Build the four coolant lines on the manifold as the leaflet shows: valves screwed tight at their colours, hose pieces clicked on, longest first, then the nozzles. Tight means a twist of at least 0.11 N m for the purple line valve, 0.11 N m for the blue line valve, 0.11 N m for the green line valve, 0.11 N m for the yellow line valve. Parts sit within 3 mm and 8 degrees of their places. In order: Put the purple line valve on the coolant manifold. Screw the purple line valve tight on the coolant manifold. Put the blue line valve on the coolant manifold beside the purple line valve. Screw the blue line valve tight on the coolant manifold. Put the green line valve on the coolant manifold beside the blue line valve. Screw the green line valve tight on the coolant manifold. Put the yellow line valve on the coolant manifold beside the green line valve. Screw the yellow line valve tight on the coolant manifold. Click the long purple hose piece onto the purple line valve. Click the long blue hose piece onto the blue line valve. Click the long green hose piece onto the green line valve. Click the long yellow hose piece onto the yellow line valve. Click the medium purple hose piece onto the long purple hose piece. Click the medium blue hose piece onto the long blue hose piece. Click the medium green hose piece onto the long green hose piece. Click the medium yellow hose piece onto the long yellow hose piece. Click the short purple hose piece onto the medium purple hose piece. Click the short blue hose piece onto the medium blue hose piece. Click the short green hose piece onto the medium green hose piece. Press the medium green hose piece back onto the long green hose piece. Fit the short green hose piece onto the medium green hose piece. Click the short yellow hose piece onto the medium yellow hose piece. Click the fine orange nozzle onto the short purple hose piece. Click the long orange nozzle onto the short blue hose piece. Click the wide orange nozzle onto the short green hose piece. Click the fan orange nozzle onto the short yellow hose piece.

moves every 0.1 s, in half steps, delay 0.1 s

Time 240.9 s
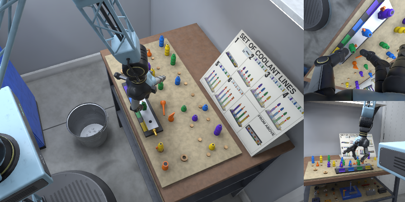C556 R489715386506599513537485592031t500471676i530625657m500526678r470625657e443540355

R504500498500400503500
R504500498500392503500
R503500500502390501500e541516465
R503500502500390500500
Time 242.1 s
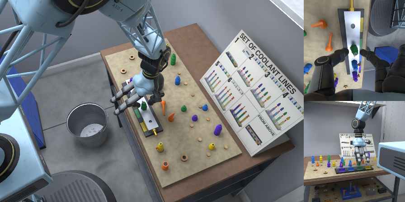C556 R490720387486599495408486465032t500471676i530625657m500527678r470624657e467551340

hold
R500502500
hold
hold
hold
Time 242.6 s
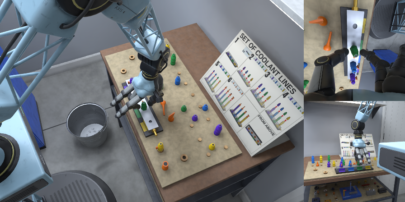C556 R490721387487599494409486461032t500471676i530625657m500527678r470624657e468552341

hold
R500502500
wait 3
Rt500504500m500498501
Rt500507500m500494501
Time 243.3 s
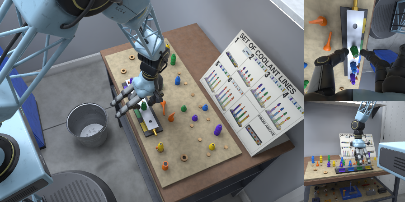C556 R490721387487599494409486461031t500471676i530625657m500526678r470624657e468553341

Rt500510500m500491500
Rt500507500m500489500
Rt500505500m500499500
Rt500510496i500497503m500484493r500497502
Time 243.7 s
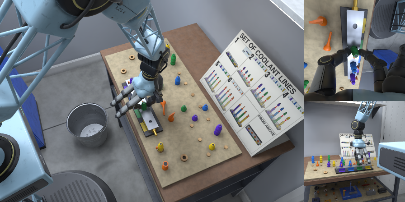C556 R490721387487599494409486461019t500478677i530625657m500521679r470624657e468553341

Rt500520491i500493506m500468484r500494505
Rt500526487i500493506m500459477r500493506
Rt500526487i500492506m500459477r500492506
Rt500527487i500492506m500457476r500492506
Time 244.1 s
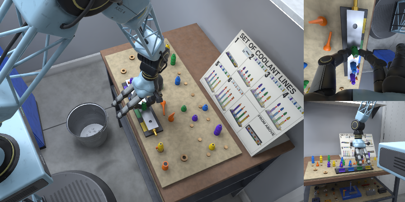C556 R490721387487599495409486461015t500481675i530618662m500519678r470618662e468553341

Ri500492506r500492506
Ri500492505r500492505
Ri500492505r500492505
Ri500515488r500514489
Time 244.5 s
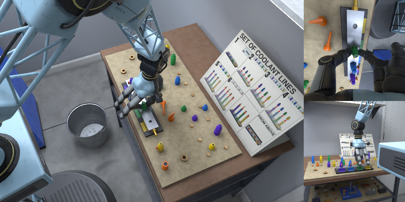C556 R490721387487599495409486461015t500481675i530608669m500519678r470608670e468553341

Ri500516489r500516489
Ri500515488r500515488
Ri500507494r500508493
hold
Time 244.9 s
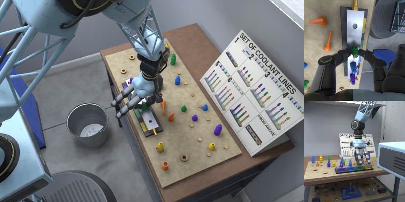C556 R490721387487599495409486461015t500481675i530624657m500519678r470624658e468553341

hold
hold
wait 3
R500498500500524500500
R500498500500550500500
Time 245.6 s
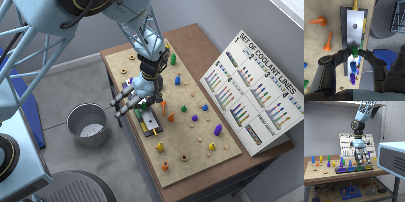C556 R490721387487599495408486463015t500481675i530626655m500519678r470626655e468553341

R500498497500580500500
R500498497500602500500
R498498496499612502500e478484509
R498498496502614501500
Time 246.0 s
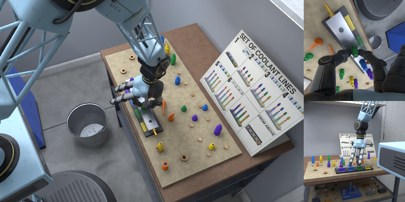C556 R490721387487599504405486527014t500481675i530626655m500519678r470626655e466550341

R497498498502614501500
R497498498500612500500
R496498499499612502500e463484530
R496498499500612500500
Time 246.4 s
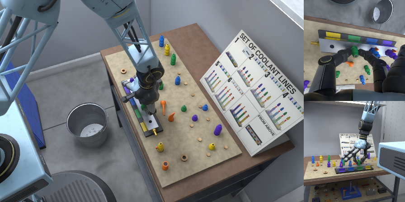C556 R490721386495599513459486590014t500481675i530626655m500519678r470626655e460547344

R494498501500612500500
R494498501502610501500
R496498502502598501500
R496498502500584500500e450496558
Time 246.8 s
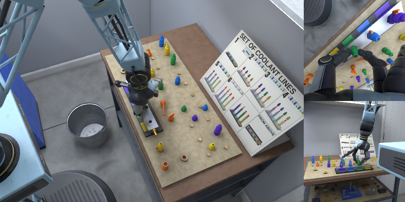C556 R489721385506599513541486590014t500481675i530626655m500519678r470626655e452544353

R498498503500576500500
R498498503500570500500
R498498503500564500500
R499498504498562499500
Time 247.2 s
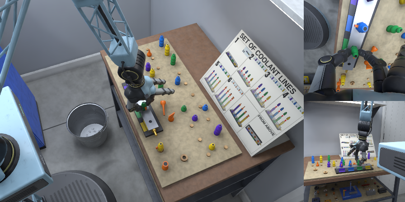C556 R489722385511599508584486553014t500481675i530626655m500519678r470626655e442545365

R499498504498562499500
R499498504500562500500e435520571
R499498504500562500500
R501498506498562499500
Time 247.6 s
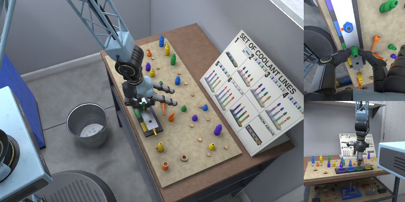C556 R489722385514599502599486507014t500481675i530626655m500519678r470626655e430548379

R501498506498566499500
R501498506500572500500e429546572
R501498506500574500500
R502498504498574499500
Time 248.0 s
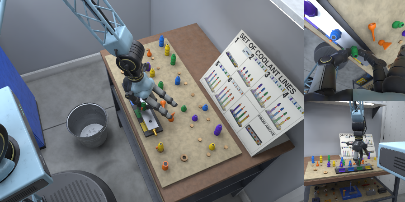C556 R489722385512599494589486456014t500481675i530626655m500519678r470626655e416556394

R504498505497576500500e447560562
R504498505499578502500
R505498504500580500500e467558548
R506498502500572500500
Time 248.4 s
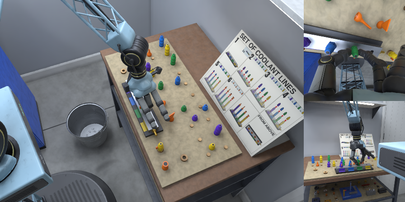C556 R489722386507599488549486414014t500481675i530626655m500519678r470626655e405568407

R505498504499556502500
R504498501499536502500
hold
hold
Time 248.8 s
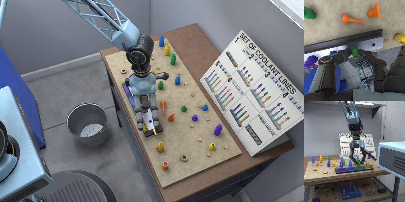C556 R489721386502599486515486402014t500481675i530626655m500519678r470626655e402576413

Rt500525488m500459477
R500500500500502500500t500512495m500479491
Rt500499500m500499500
Rm500501500
R498498499t500499500
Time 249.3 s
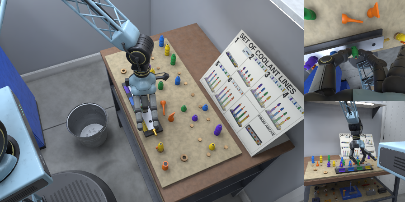C556 R490721386502599486514486402016t500481675i530626655m500520678r470626655e402576413

R498486499e490498500
R500470497500498500500t500499500m500500499e484488495
R499454494499488502500t500495500m500504500
R503444490500474503500t500492500i500499501m500506500r500499501
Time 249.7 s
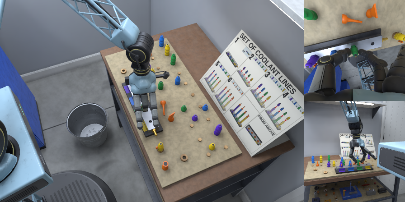C556 R489718386502599486515486402019t500479676i530626655m500521678r470626655e400574412

R507456480499452504500m500504500
R510472470499432504500
R511484468501422506500
R511488468501420506500e543446442
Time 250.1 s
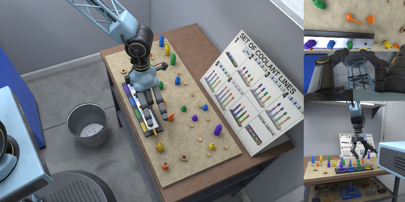C556 R491709382504599487548487413031t500472676i530625656m500526678r470625656e402563404

R509492467501420506500e544452443
R510496470501420506500
R511496468500420503500
R512498467500418503500
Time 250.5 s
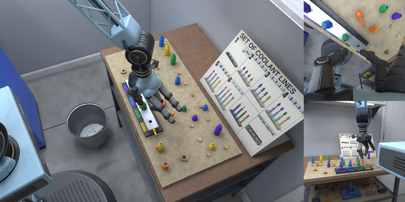C556 R493707376506599491590491457031t500471676i530625656m500526678r470625656e413551391

R511498468501418506500
R512500467501420506500
R512500467502420504500
R511500468502422504500
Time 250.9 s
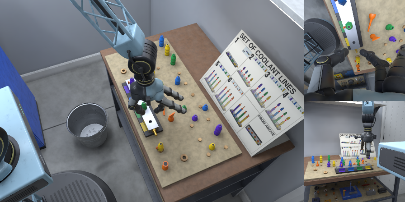C556 R495707369506600495598495518032t500471676i530625656m500526678r470625656e425543375

R513502469500424503500e546484437
R513504469500424503500e544488440
R513504469503424502500e545490439
R513504469503424502500e543492438
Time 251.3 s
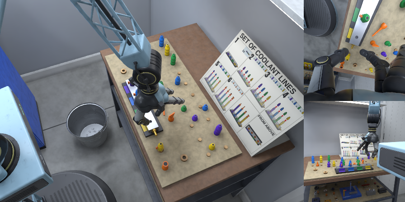C556 R498708362505600499571497570032t500471676i530625656m500526678r470625656e435539360

R513504469500422503500
R513506469500422503500
R513508469503420502500
R514508468503416502500
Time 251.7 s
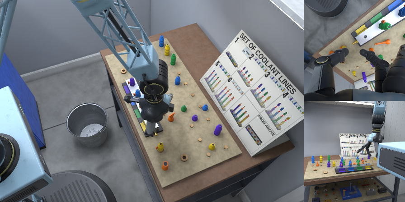C556 R500709356502600502519497598032t500471676i530625656m500526678r470625656e445537347

R515510466502412501500
R514512468502412501500
R514514471502416501500
R513514472502424501500e533512462
